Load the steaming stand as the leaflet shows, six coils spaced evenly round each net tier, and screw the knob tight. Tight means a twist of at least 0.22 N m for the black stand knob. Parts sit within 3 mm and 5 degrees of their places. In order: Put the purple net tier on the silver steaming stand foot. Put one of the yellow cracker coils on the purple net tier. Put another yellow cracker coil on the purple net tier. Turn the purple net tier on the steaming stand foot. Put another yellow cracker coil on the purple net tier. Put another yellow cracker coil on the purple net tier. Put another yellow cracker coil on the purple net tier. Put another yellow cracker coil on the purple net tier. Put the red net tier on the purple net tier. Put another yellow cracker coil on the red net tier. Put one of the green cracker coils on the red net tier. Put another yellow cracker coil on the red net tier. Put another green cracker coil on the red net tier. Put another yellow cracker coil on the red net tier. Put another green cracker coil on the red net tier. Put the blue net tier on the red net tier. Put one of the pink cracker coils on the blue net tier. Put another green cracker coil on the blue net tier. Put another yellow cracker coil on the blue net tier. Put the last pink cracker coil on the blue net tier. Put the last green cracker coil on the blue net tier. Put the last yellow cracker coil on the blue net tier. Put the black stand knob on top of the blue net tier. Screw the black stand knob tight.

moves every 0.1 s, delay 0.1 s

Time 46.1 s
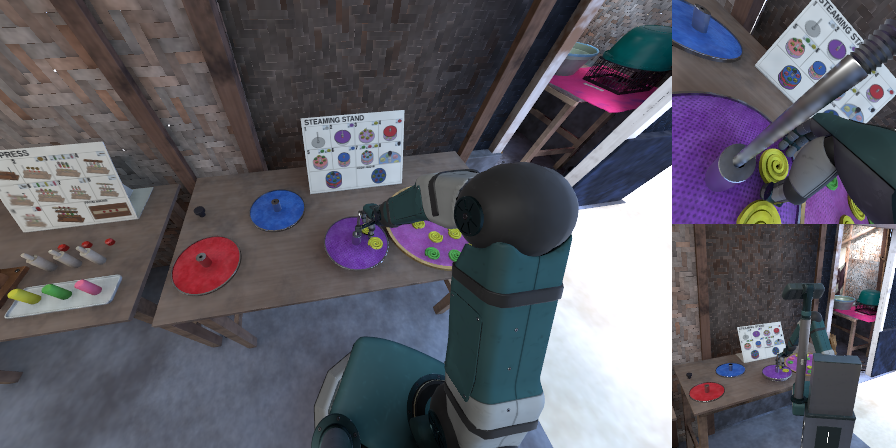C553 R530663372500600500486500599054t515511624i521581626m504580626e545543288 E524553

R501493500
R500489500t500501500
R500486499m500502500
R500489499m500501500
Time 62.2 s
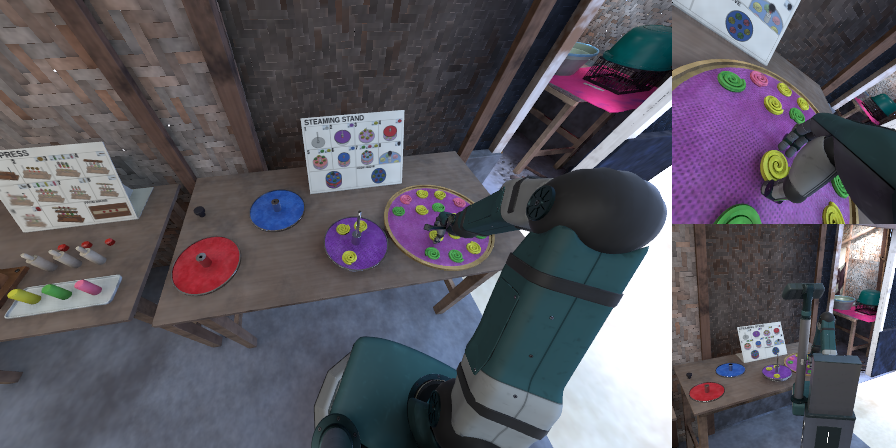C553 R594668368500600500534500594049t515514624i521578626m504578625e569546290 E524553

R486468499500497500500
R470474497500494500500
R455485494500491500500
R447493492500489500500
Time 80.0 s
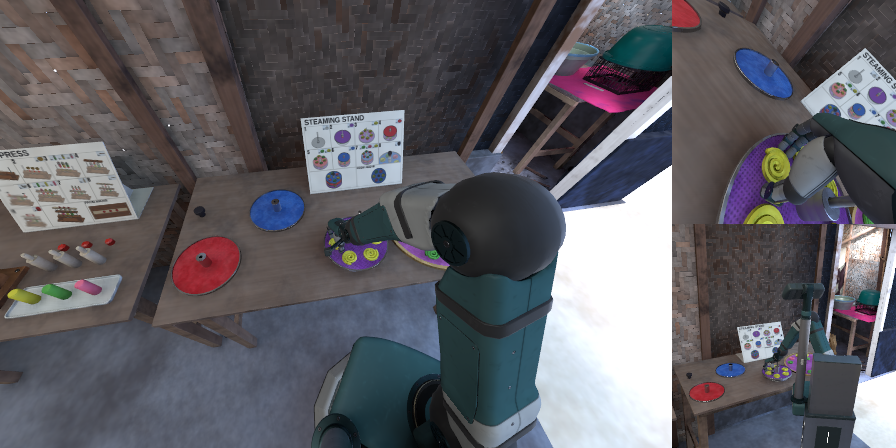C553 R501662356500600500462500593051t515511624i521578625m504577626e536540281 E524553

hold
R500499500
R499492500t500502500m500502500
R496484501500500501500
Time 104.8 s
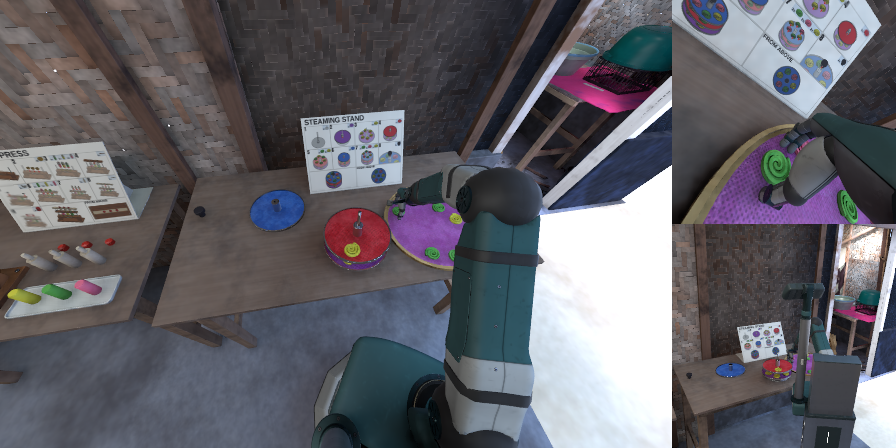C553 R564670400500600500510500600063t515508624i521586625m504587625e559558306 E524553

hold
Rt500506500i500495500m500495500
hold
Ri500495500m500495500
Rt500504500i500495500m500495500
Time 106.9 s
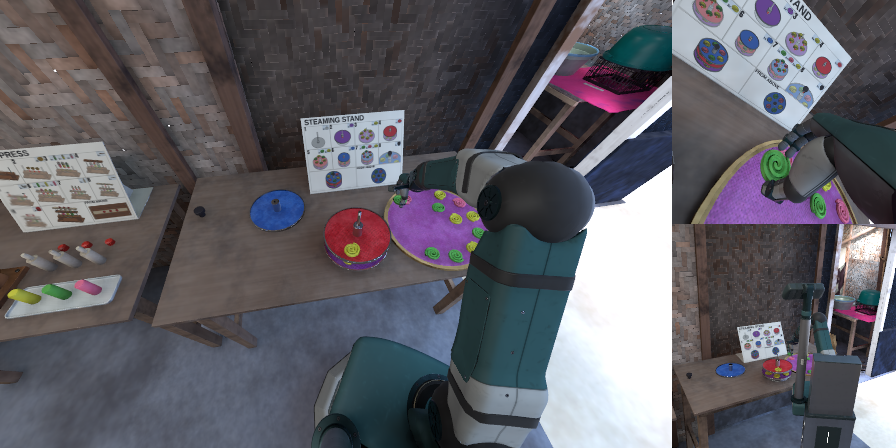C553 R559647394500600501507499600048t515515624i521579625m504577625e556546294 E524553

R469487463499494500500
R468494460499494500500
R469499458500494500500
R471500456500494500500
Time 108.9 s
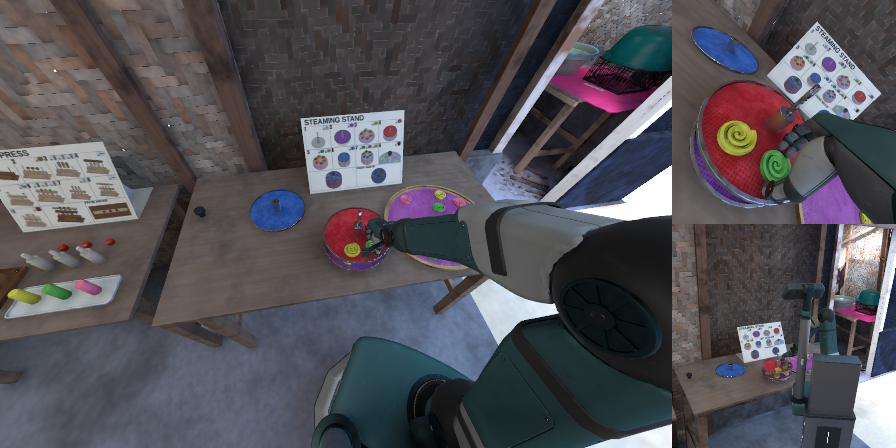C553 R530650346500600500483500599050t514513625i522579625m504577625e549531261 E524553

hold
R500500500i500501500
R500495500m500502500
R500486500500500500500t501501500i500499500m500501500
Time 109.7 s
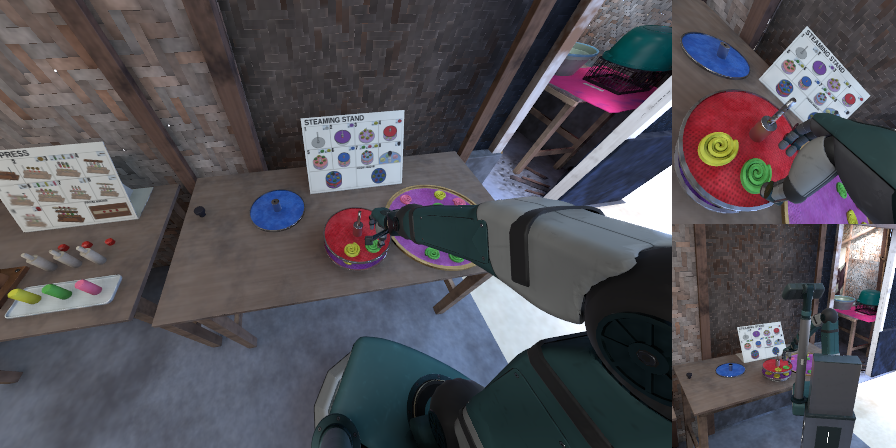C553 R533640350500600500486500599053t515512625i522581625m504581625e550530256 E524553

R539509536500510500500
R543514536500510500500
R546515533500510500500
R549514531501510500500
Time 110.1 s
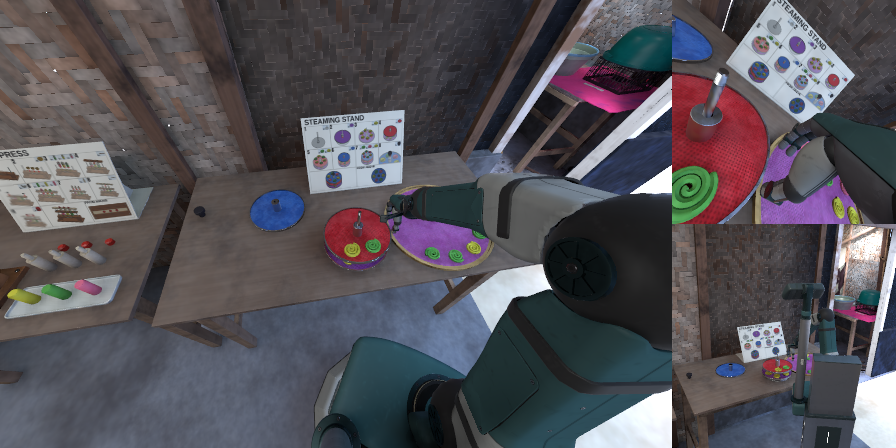C553 R549643365500600499501501600053t515512625i522581625m504581625e552532267 E524553

R551514529501510499500
R551514526501510499500
R552514524501510500500
R554513521500510500500
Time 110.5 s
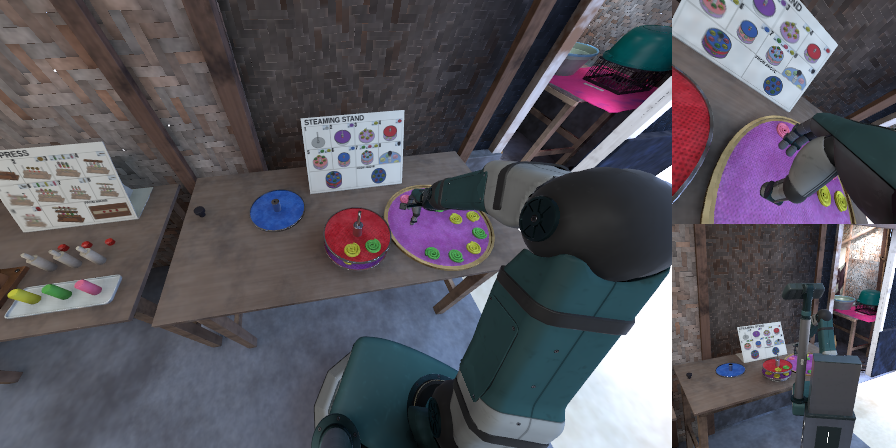C553 R569649377500600500516500599053t515512625i522581625m504581625e557538280 E524553

R555513519500509499500
R555513516501509499500
R556513514501509499500
R557513512501509499500
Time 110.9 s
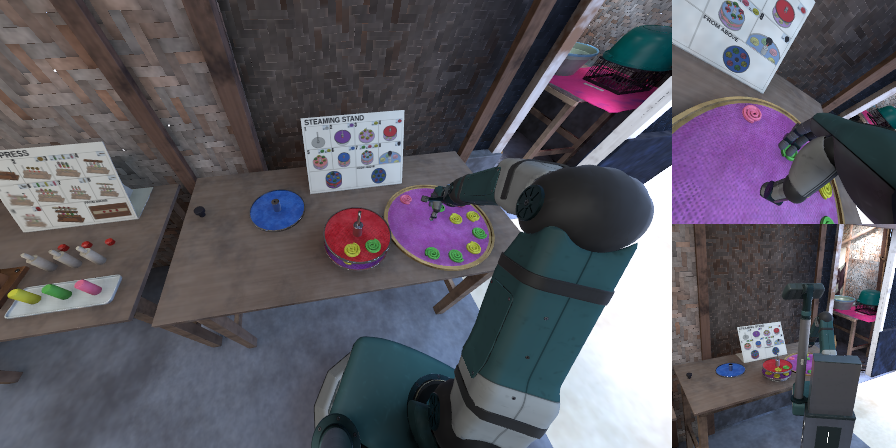C553 R592654385499600499530501596053t515512625i522581625m504581625e566545290 E524553

R555512509501509499500
R550511506500508500500
R540512504500506500500
R525514502501503499500
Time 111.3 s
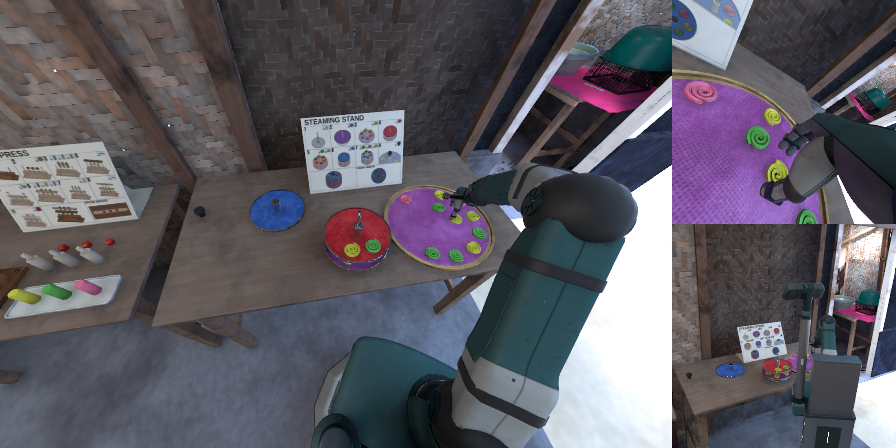C553 R613659389499600499541501591053t515513625i522581625m504581625e576553296 E524553

R512511500501501499500
R505505499
hold
hold
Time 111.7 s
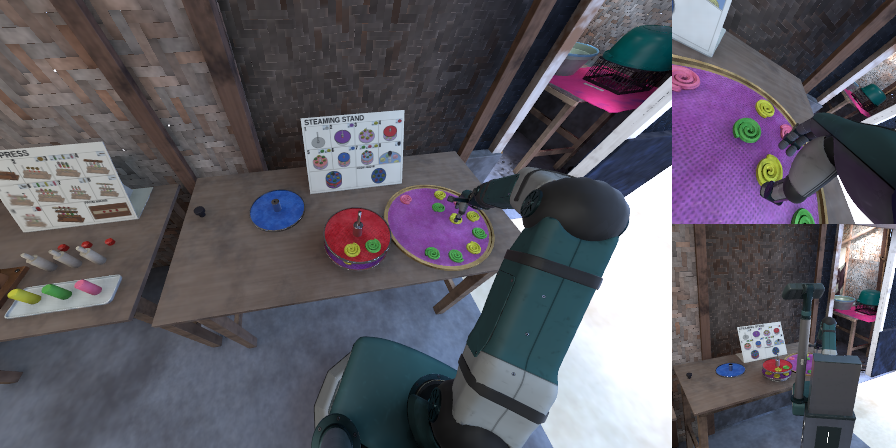C553 R618663389500600500543500590053t515512625i522581625m504581625e579556299 E524553

hold
R502508500500501500500t500495500i500506500m500506500
R504516499
R504518500
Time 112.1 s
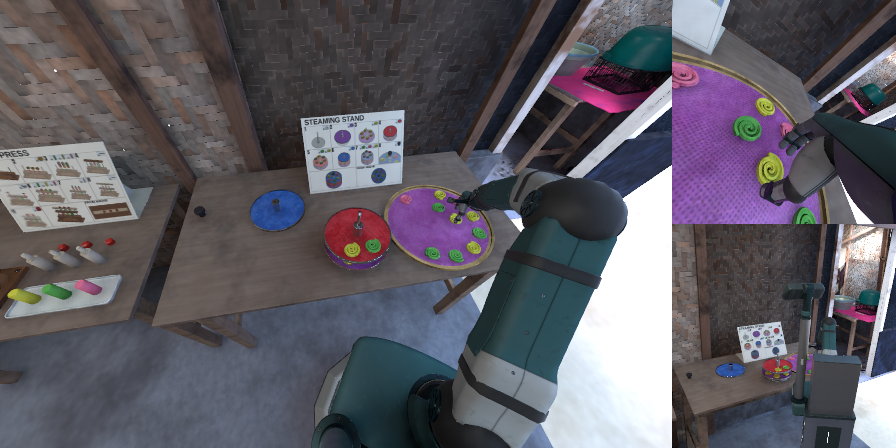C553 R619665389500600500543500590058t515510625i522584626m504584626e580557299 E524553

R502514500
R500508499
Rt500499500
R500500500
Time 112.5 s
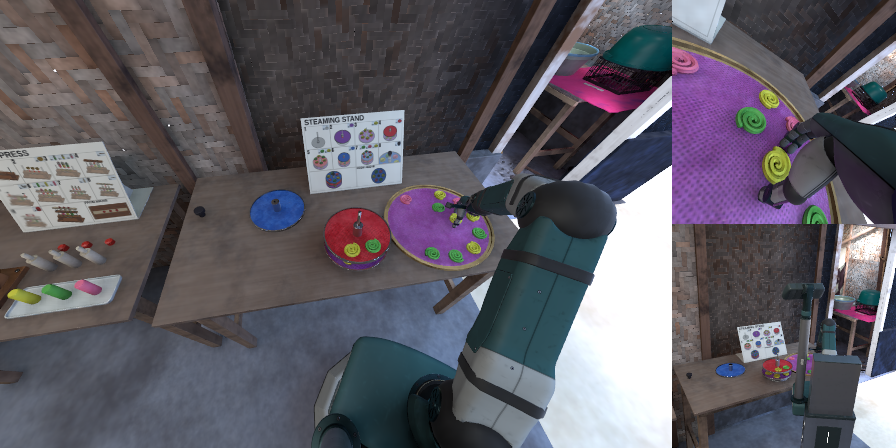C553 R619670389500600500544500590063t515508625i522586625m504586625e581560301 E524553

hold
Rt500504500i500495500m500495500
R500499500
Ri500495500m500495500
R500499500t500503500i500495500m500495500
Rt500503500i500495500m500495500
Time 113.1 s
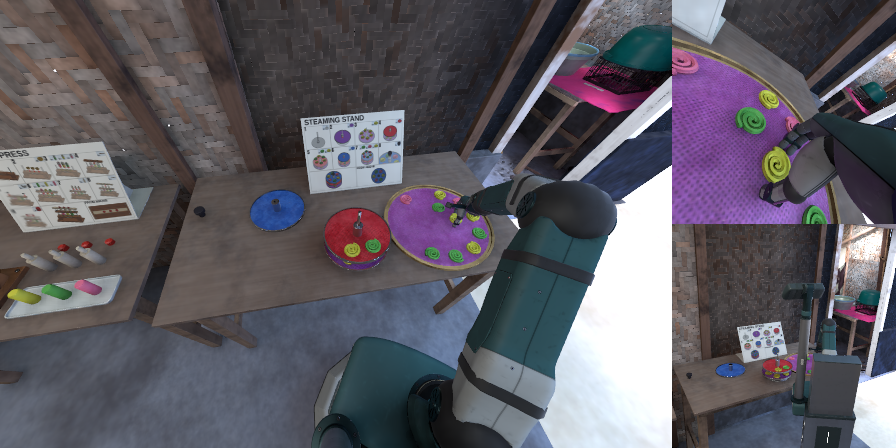C553 R619670389500600500543500590056t515511625i522582625m504582625e581560301 E524553

Rt500504500i500495500m500495500
Rt500499500i499500500m500495500
Rm500495500
Rt500502500i500498500m500499500
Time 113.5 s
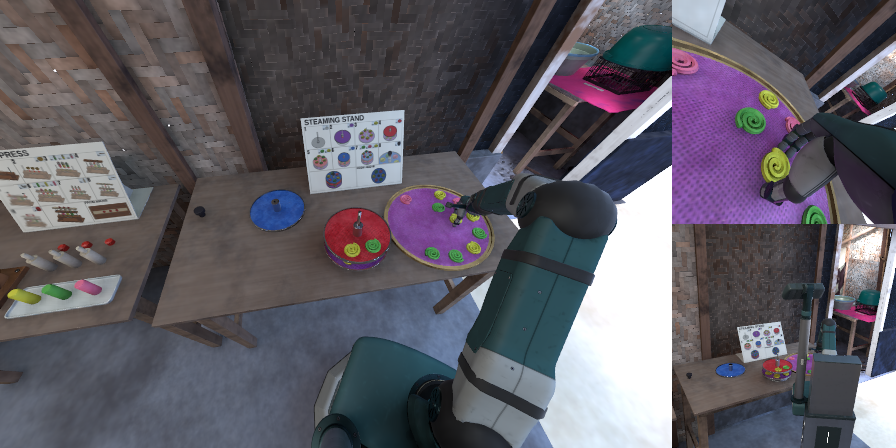C553 R619670389500600500544500590050t515512625i521578626m504576626e581560301 E524553

Rt500508499i500495499m500500499
Rt501513499i500493499m500499499
Ri500493499m500497499
Rt501512499i500492499m500495499
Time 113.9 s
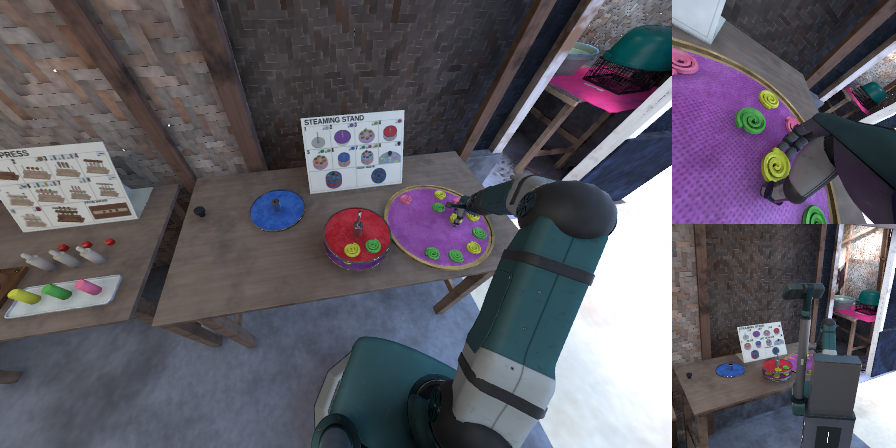C553 R619670389500600500544500590048t515513625i521577625m504576625e581560301 E524553

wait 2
R499493500
R496485500
R486478499500498500500
R475476499500496500500
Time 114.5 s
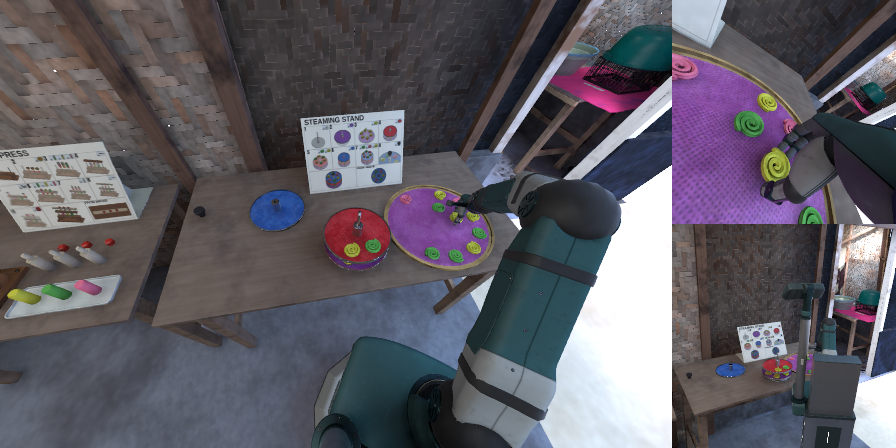C553 R619667389500600500543500590048t515513625i521577625m504575625e580558300 E524553

R462479499500494500500
R452483497500492500500
R448485495499491500500
R447486493499491500500
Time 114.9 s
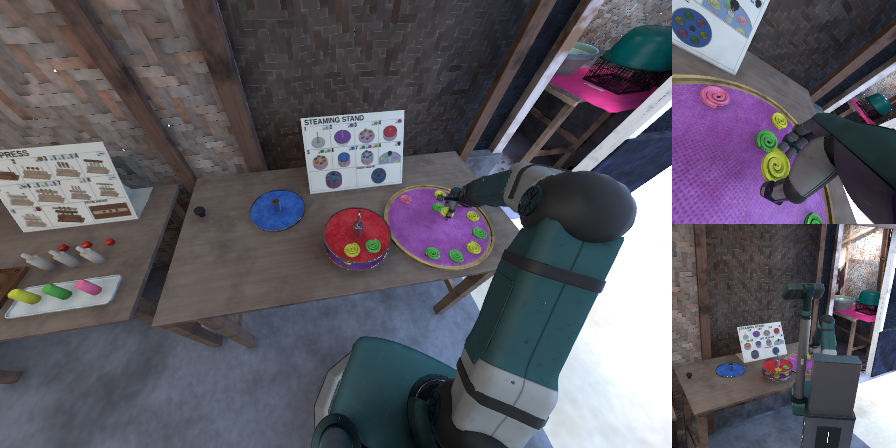C553 R604658388500600501535499594048t515513625i521577625m504575625e572551295 E524553

R447486491500491501500
R447485489500491501500
R448485487499491501500
R449485485499491501500
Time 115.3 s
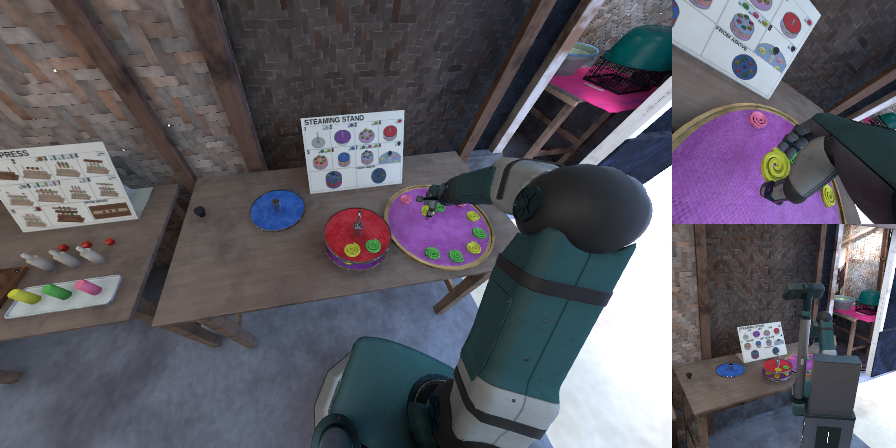C553 R582652384500600501522499597048t515513625i521577625m504575625e563543289 E524553

R449484483500491500500
R449484481500490500500
R450484479499490500500
R452484477499491501500
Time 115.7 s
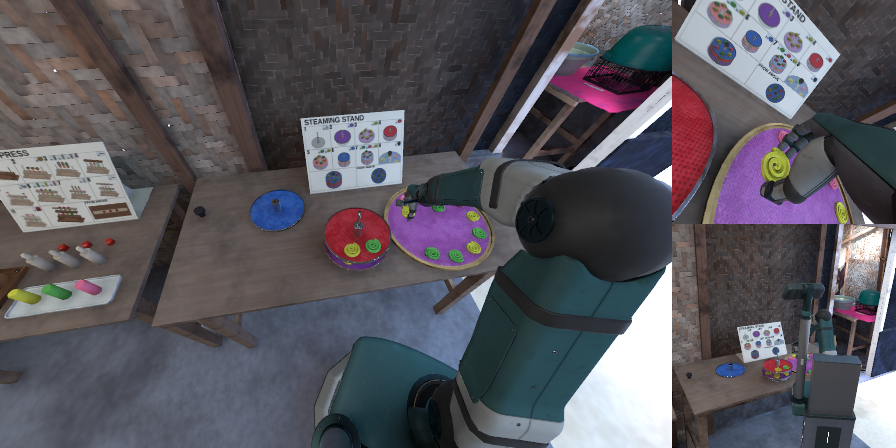C553 R561645377501600501508499600048t515513625i521577625m504575625e555537279 E524553

R452486474500491501500
R455491473500490501500
R465507479499492500500
R478523487499495500500
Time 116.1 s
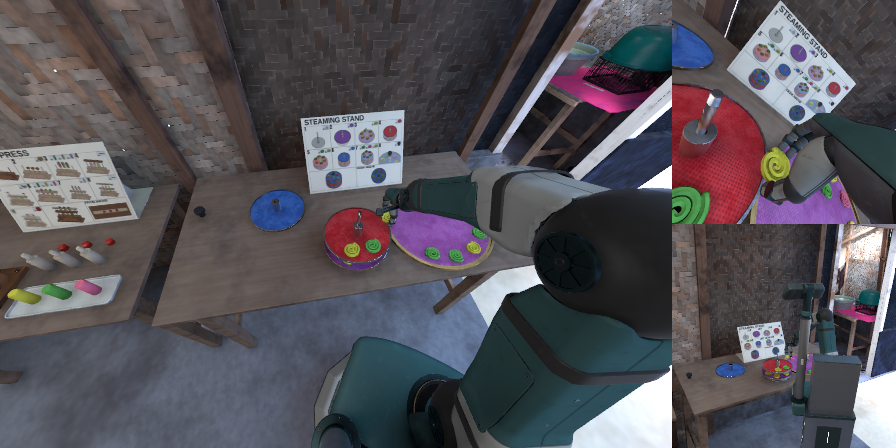C553 R542639366500600501494499600048t515513625i521577625m504575625e551533268 E524553

R488526494
R494520498
R498510499
R499503500
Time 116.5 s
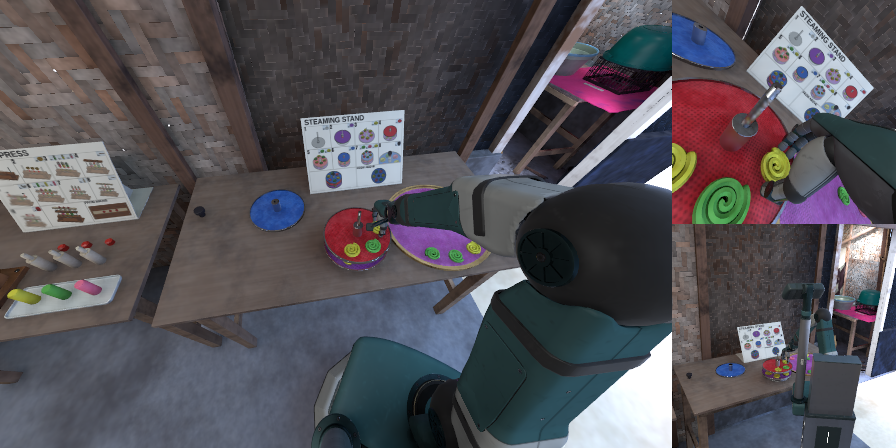C553 R536648362500600500490500599048t515513625i521577625m504575625e549534272 E524553

hold
R500500499500500500500
R500500500t500509499i499494499m501497499
Rt500503500i500498500m500499500
Rt500499500i500501500m500501500
Rt500498500i500503500m500503500
Rt500498500
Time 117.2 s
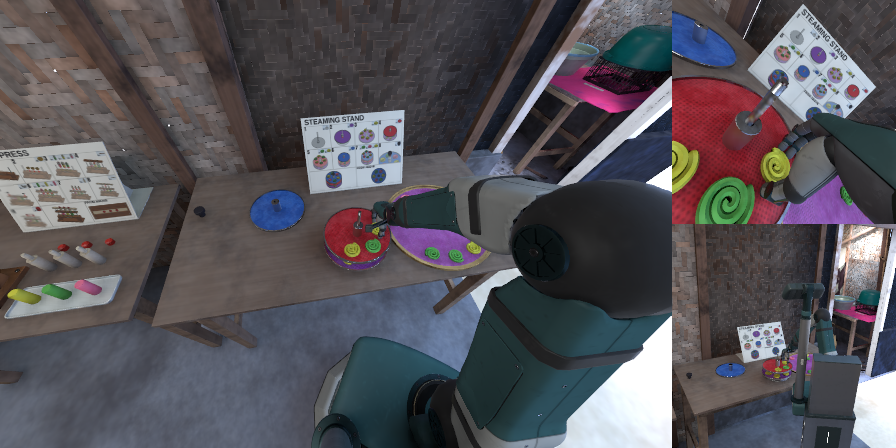C553 R536649362500600500490500599050t515512625i521578625m504576625e549534272 E524553

hold
R500499500t500501500i500501500m500503500
R500492500t500502500
R502484500
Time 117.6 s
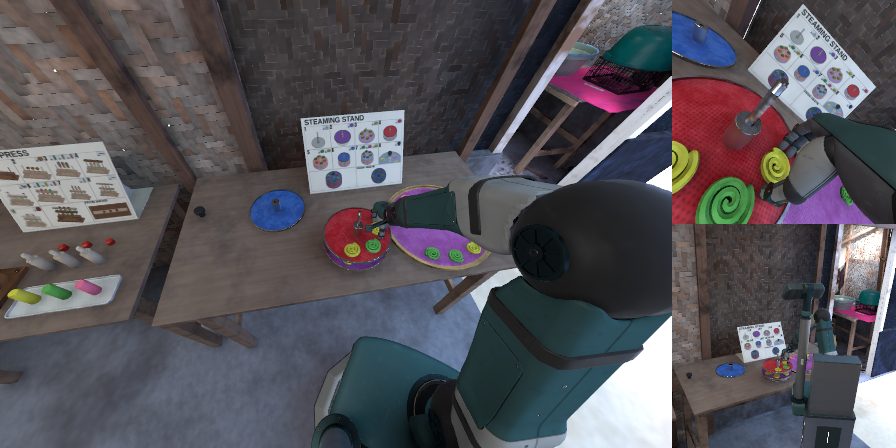C553 R536649362500600500490500599054t515510625i521580625m504579625e549534272 E524553

R508476499500502500500
R517475499500504500500t500501500
R531489498500507500500
R542507496500510500500
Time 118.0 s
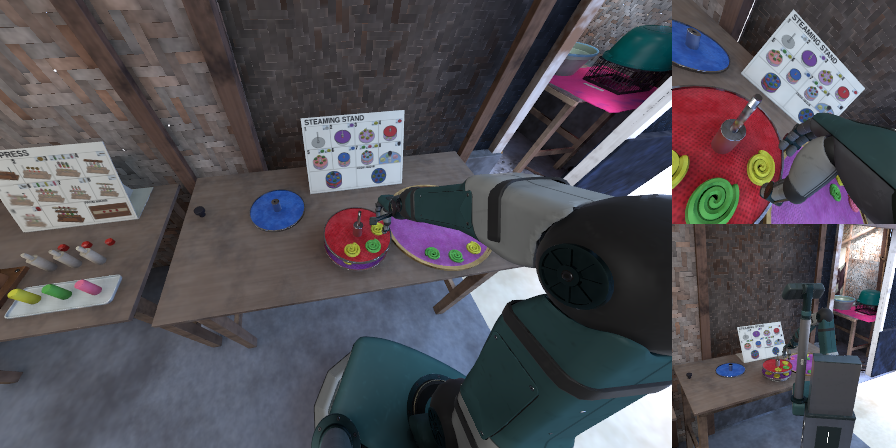C553 R539640362500600500492500600053t515512625i521580625m504581625e550532266 E524553

R547518494500511500500
R548521492500511500500
R548521490500511500500
R548521488500511500500
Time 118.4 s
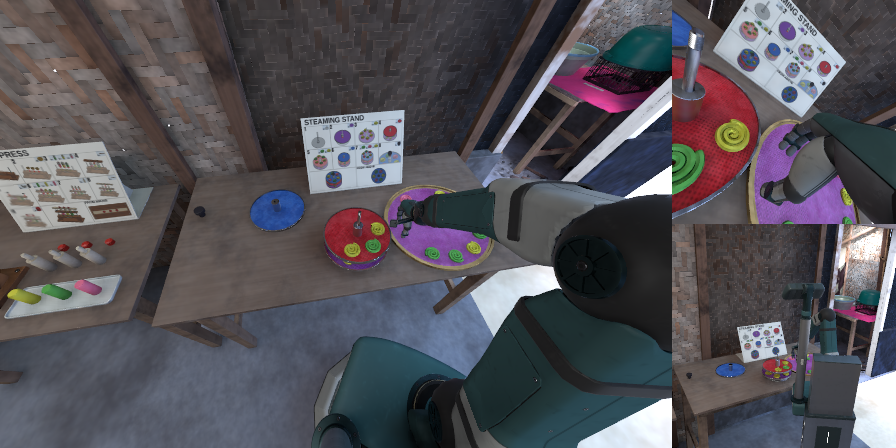C553 R557646360500600500508500600053t515512625i521580625m504581625e554532267 E524553

R548521485500511499500
R547521484500511499500
R541520484500510500500
R534518485500509500500
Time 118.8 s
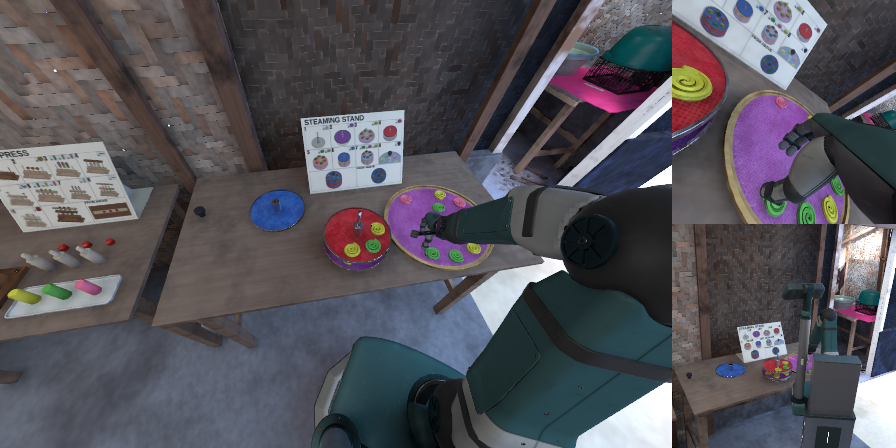C553 R576655354500600500525500597053t515512625i521580625m504581625e559534271 E524553

R523517489500506499500
R513515494
R506509498
hold
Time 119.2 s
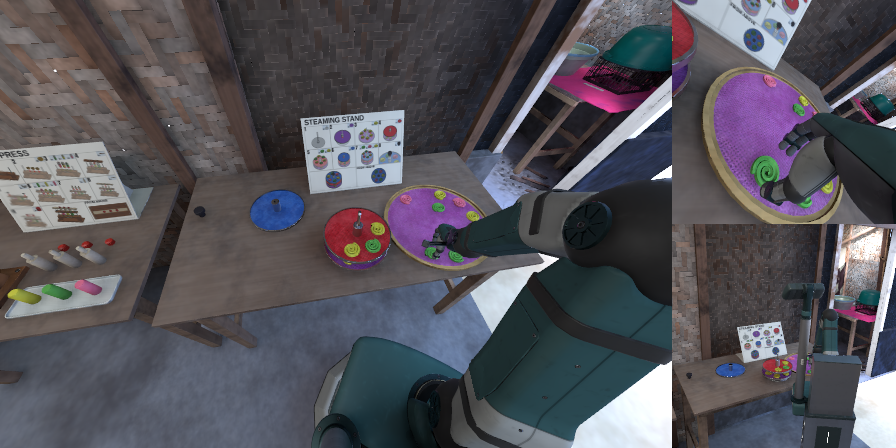C553 R586662350500600500533500594053t515512625i521580625m504581625e564536275 E524553

hold
hold
R501508500t500496500i500505500m500505500
R502515501
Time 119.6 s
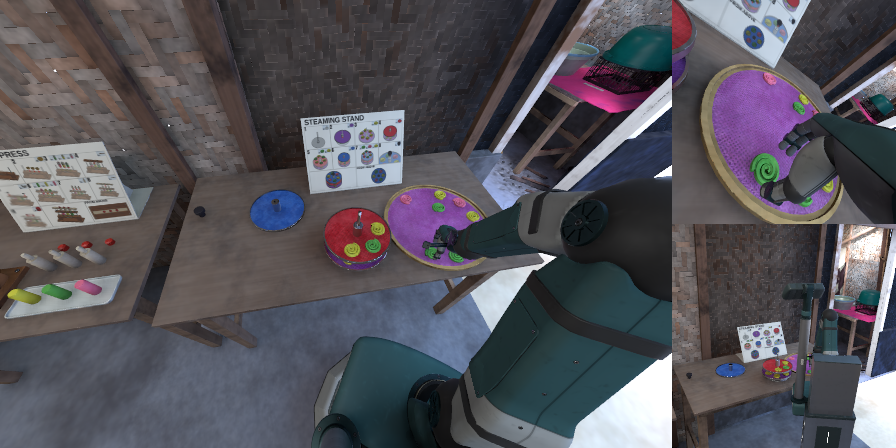C553 R586663350500600500533500594053t515512625i521581625m504581625e564537276 E524553

R502515502
R501511503i500501500m500501500
R501508503
R501505504
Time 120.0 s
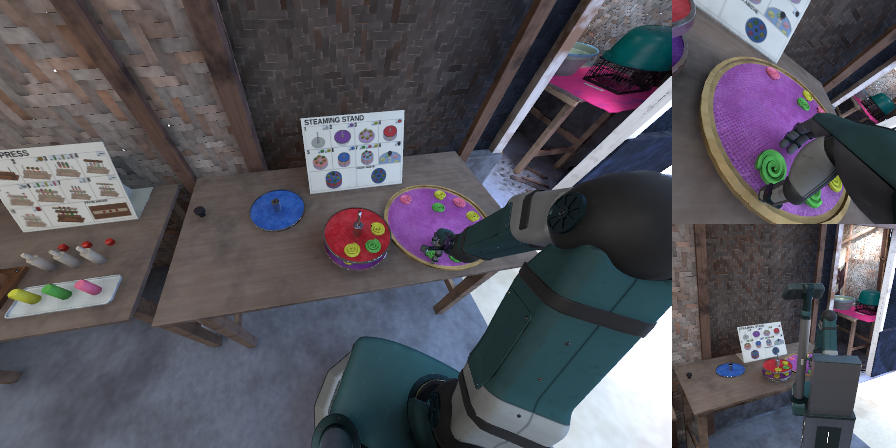C553 R587669351500600500533500594061t515509625i521585625m504585625e566539281 E524553

R501503503
hold
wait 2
Rt500505500i500495500m500495500
hold
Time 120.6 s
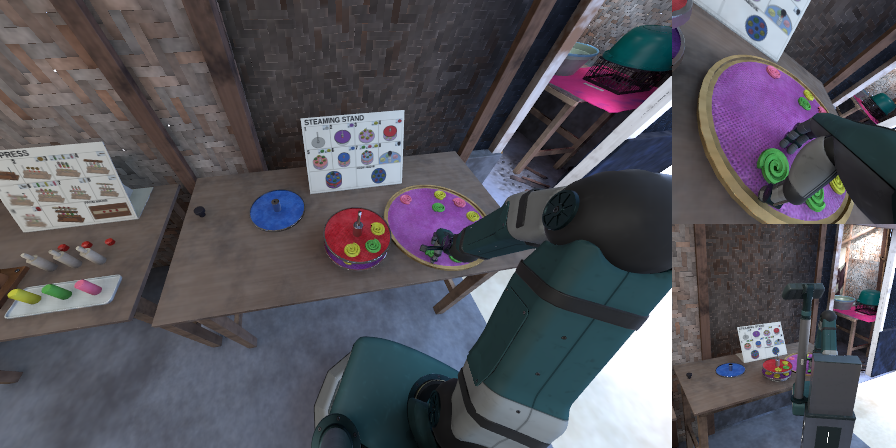C553 R587670352500600500533500594061t515508625i521585625m504585625e567541283 E524553

Ri500495500m500495500
Rt500504500i500495500m500495500
Ri500495500m500495500
Rt500499500i500501500m500495500
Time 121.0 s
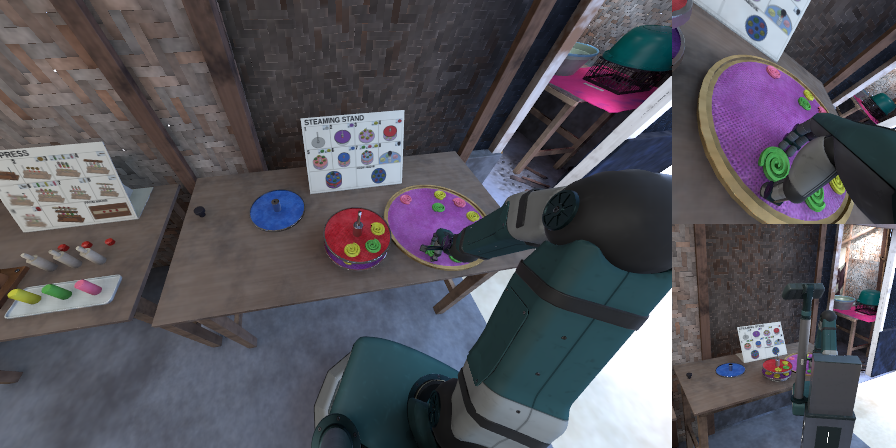C553 R587670352500600500533500594051t515513625i521580625m504579625e567541283 E524553

Ri500501500m500495500
Rt500504500i500498500m501500500
Rt500509499i500494499m500500499
Rt501513498i500492499m500499499
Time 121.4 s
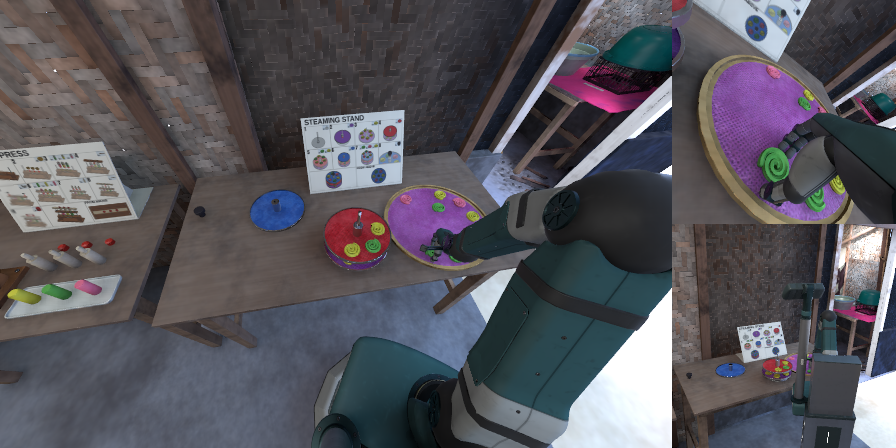C553 R587670352500600500533500594050t515512625i521578625m504576625e567541283 E524553

Rt501511499m500497499
Rt501511499i499492499m500495499
hold
hold
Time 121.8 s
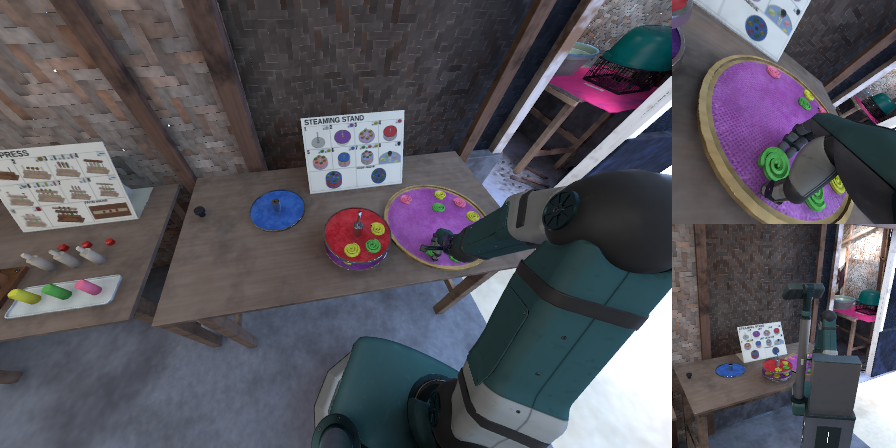C553 R587670352500600500533500594048t515514624i521578625m504576625e567541283 E524553

R500493501
R498485502
R491477506500498500500
R483472511500495500500
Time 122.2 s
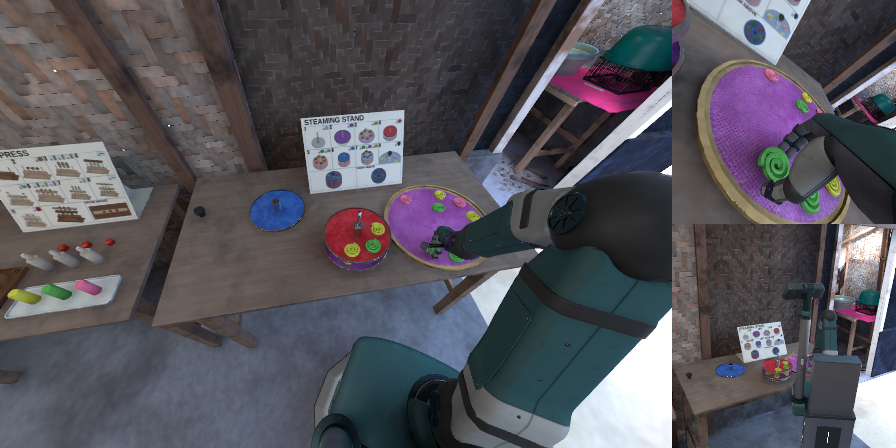C553 R587666352500600500533500594048t515514624i521578625m504576625e566539281 E524553

R473472518500493500500
R464474523500491500500
R459476524500489500500
R456476522500489500500
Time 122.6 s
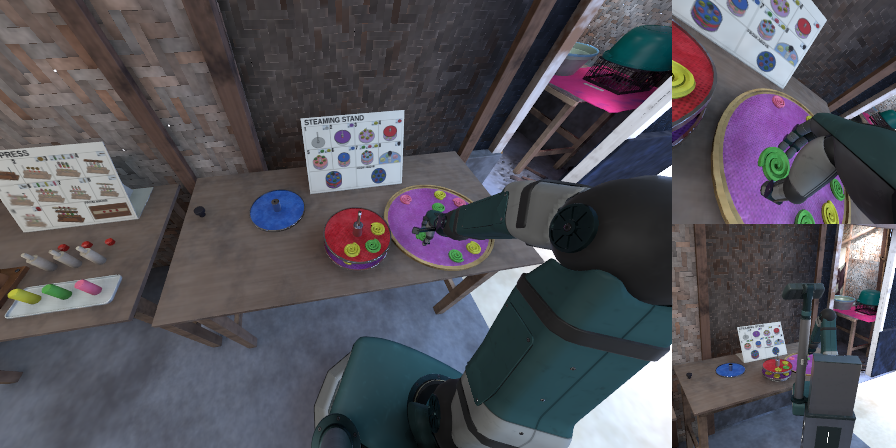C553 R574654360500600500521500598048t515514624i521578625m504576625e560536275 E524553

R454477520500490501500
R453477519500490501500
R452477517500489500500
R452477514500489500500
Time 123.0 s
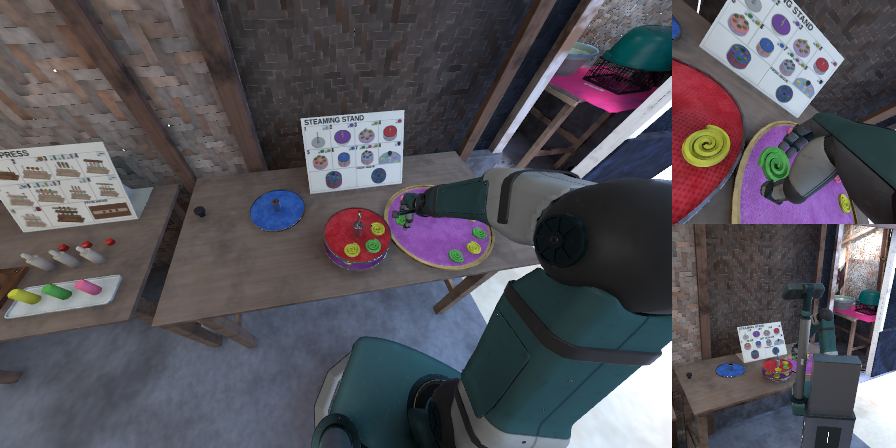C553 R556644369500600500506500600048t515514624i521578625m504576625e555534273 E524553

R451478512500490501500
R450481511500490501500
R451493509500490501500
R455508506500491501500
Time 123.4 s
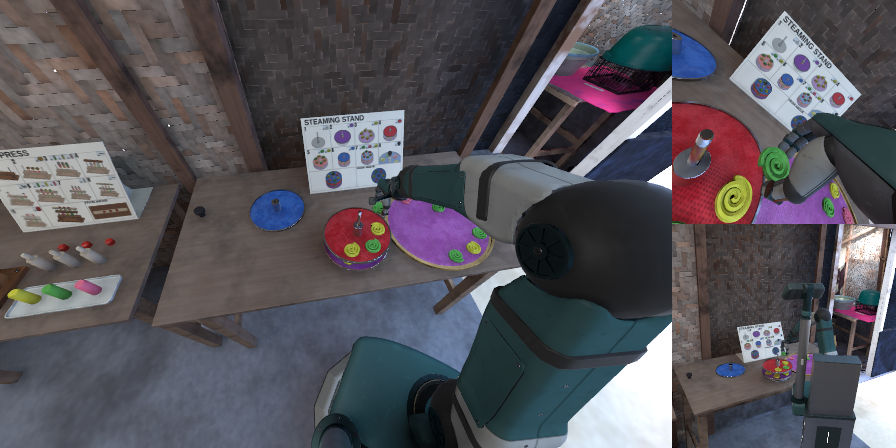C553 R536636374500600500490500599048t515514624i521578625m504576625e550534272 E524553

R468524503500494501500
R483533501
R493529500
R497520499t499511499m500497500
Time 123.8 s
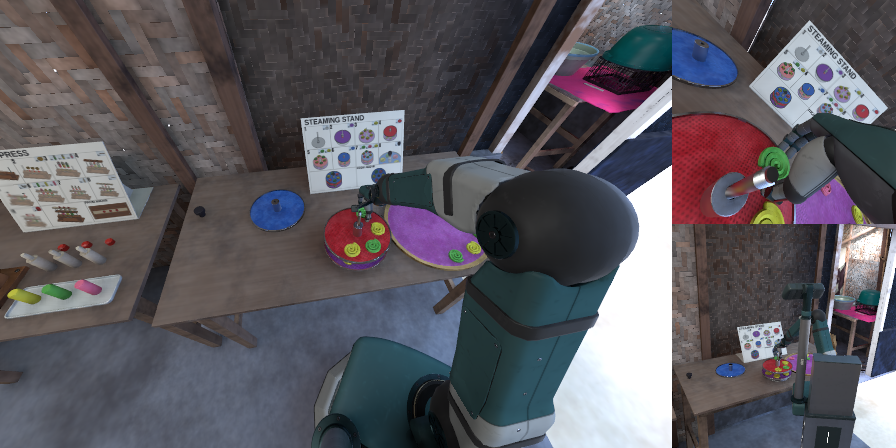C553 R525646375500600499483501599048t515514624i521578625m504576625e546537279 E524553

R499510499501499500500
hold
R500500500500500500500
hold
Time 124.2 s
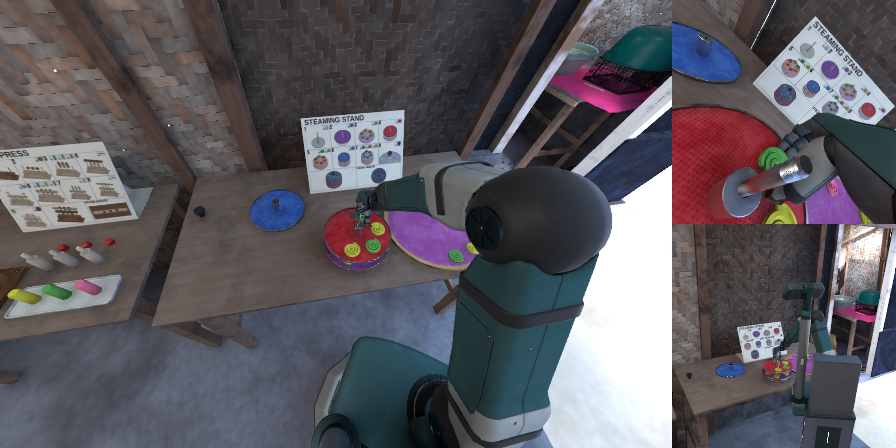C553 R524650375500600500482500598048t514514624i521578625m504576625e545539282 E524553

Rt501508499i500494499
Rt500503500i500498500m500499500
Rt500499500i500501500m500501500
Rt500498500i500503500m500503500
hold
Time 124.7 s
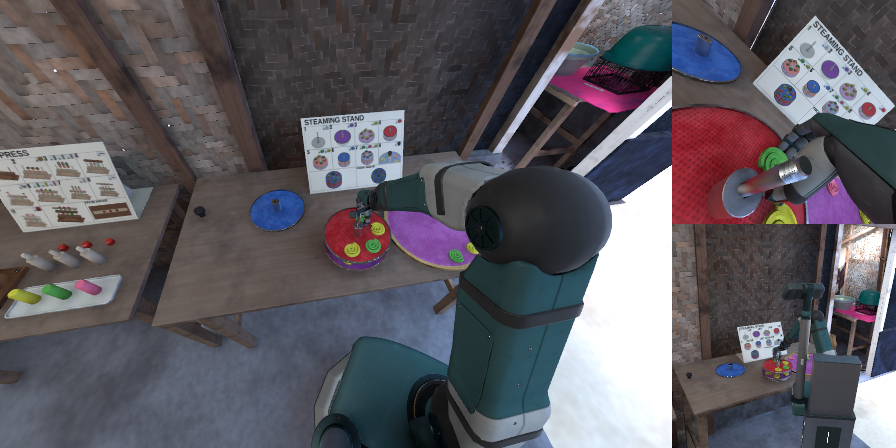C553 R524650375500600500482500598050t514512624i521578625m504576625e545539282 E524553

Rt500499500
R501499500
R501492500t500501500
R502483501t500501500
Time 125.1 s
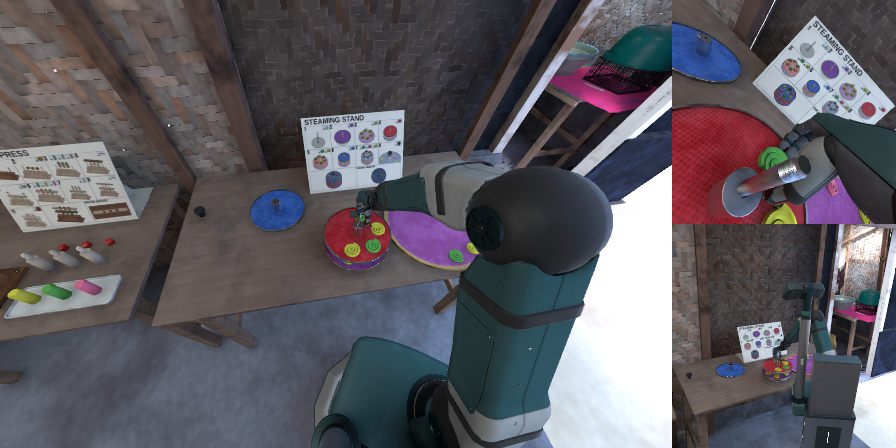C553 R525649375500600500483500598053t514511624i521581625m504578625e545539282 E524553

R509474502500502500500m500503500
R519471503500504500500t501501500
R533483504500507500500
R546499505500510500500
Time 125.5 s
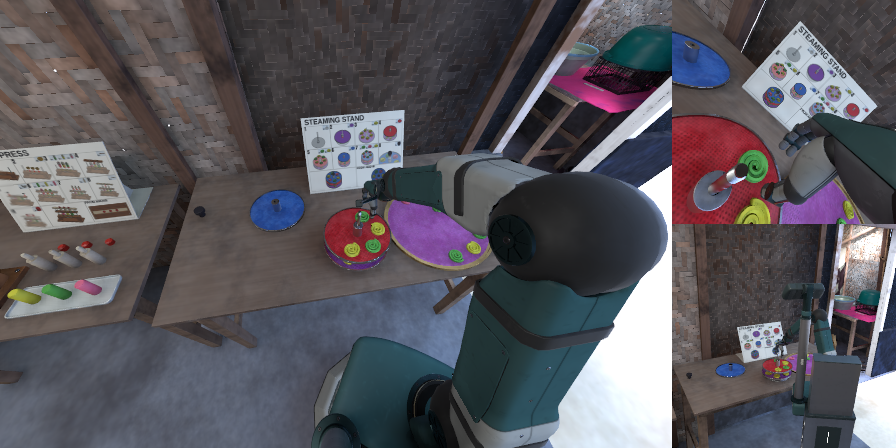C553 R530639376500600500487500599054t514512624i521581625m504581625e547536277 E524553

R553508505500511500500
R554511503500511500500
R554512500500511500500
R554513498500511499500
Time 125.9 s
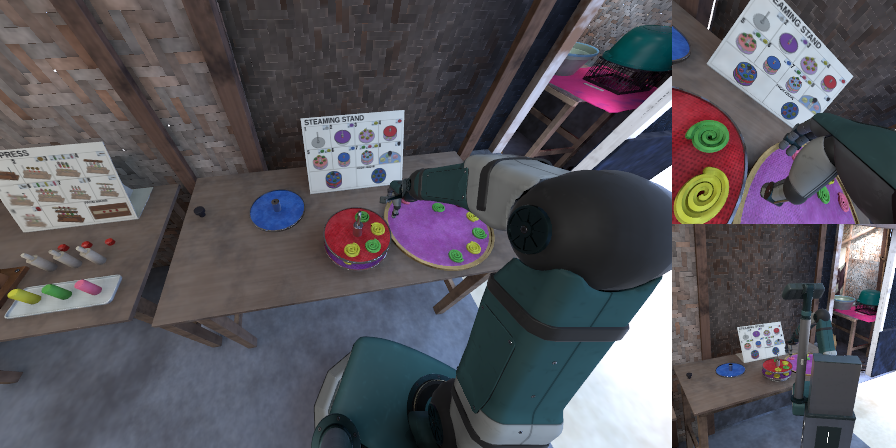C553 R551642378499600500503500600054t515512624i521581625m504581625e552537278 E524553

R555512495500511499500
R555512493500511499500
R554512491500511499500
R554512489500511499500
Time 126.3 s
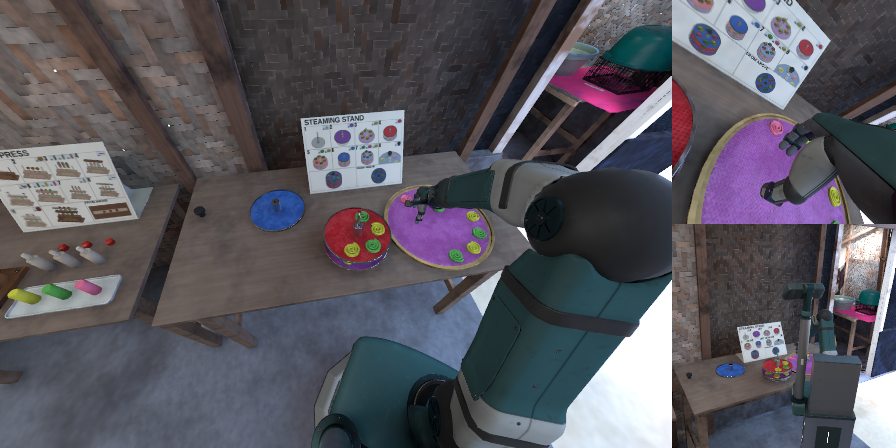C553 R574647376500600500519500598054t515512624i521581625m504581625e559538280 E524553

R554512487500511499500
R553512485500511500500
R552512482500511500500
R551511480500511499500
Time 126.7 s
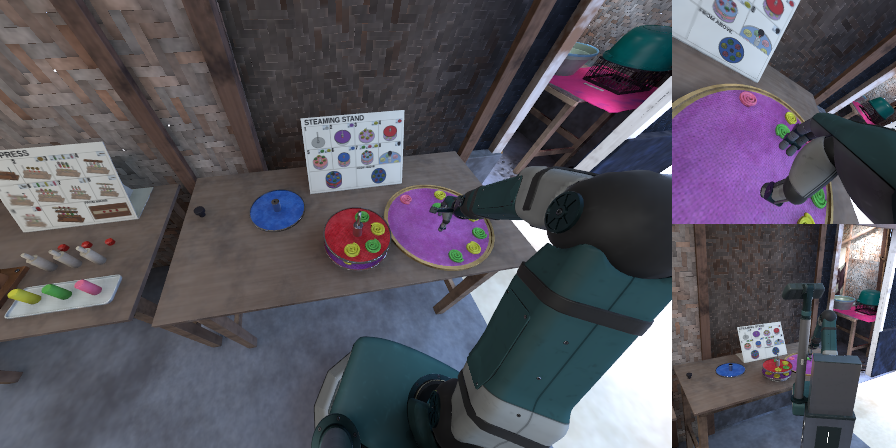C553 R595653370499600500535500594054t515512624i521581625m504581625e566540282 E524553

R550512478500511499500
R548512477500510500500
R544511477500510500500
R537510479500508499500
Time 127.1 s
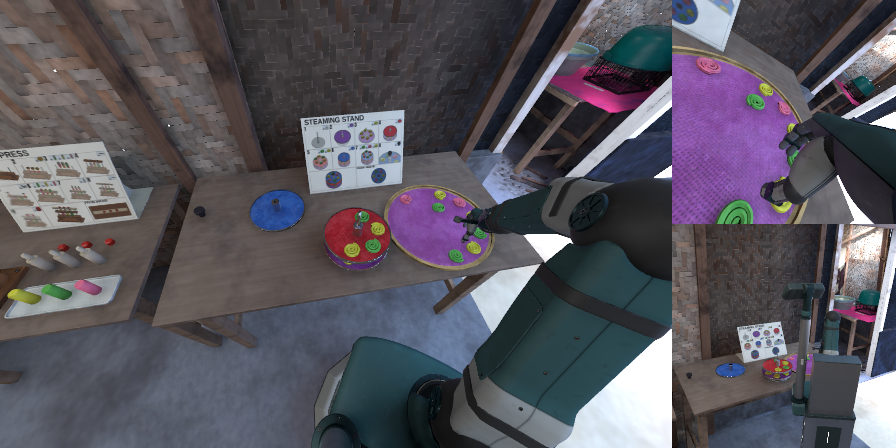C553 R615658361500600500550500587054t515512624i521581625m504581625e574541281 E524553

R525512485500505499500
R514513491500503500500
R507508496
hold
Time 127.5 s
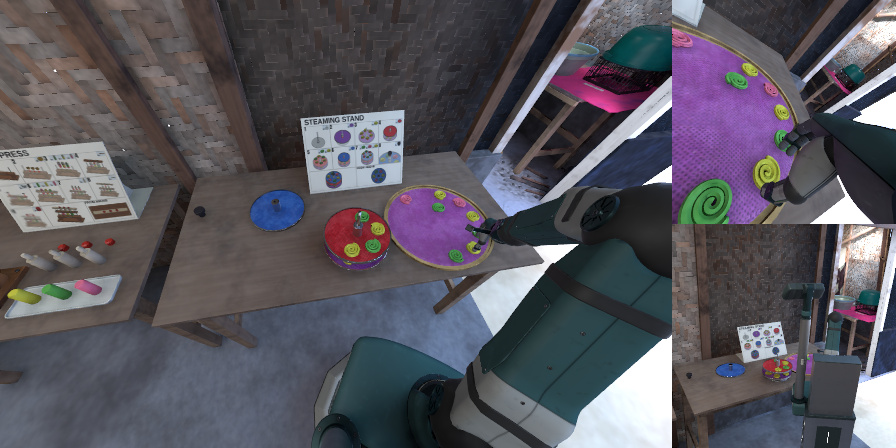C553 R624663356500600500556500583054t515512624i521581625m504581625e579543282 E524553

R501500499
hold
R500501500t500495500i500506500m500505500
R500508500
R500515499
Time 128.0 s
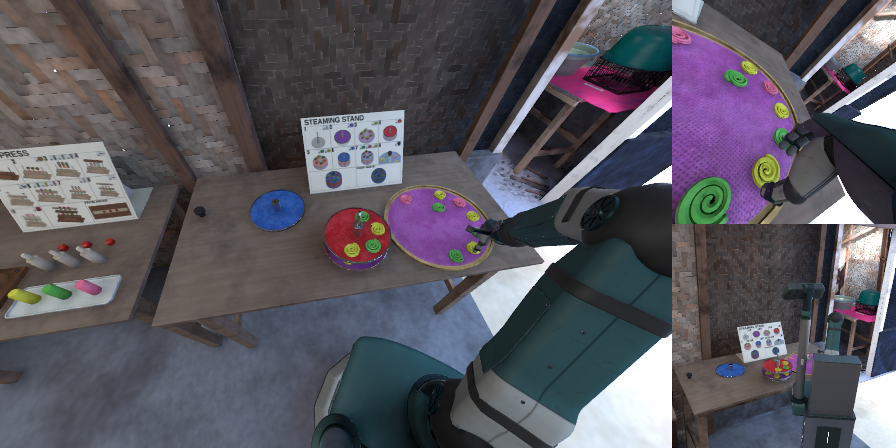C553 R625663356500600500556500583056t515511624i521582625m504582625e579544282 E524553

R500517499
R500514500500500500500
R500508500
hold
